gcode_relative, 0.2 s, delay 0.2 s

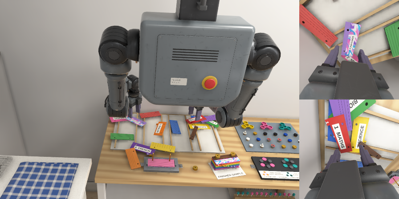R 487 -160 836, 0 -1 -100, -91 -42 1, 62. L 495 199 830, 1 -3 -100, -80 60 -3, 62. Base. Camera -809 143 1692, 86 -2 -51, 0 -100 5

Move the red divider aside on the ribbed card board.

T1 G91 G1 X6.3 Y-3.7 Z-0.1 A0.1 B0.2 C0.5 S62.2
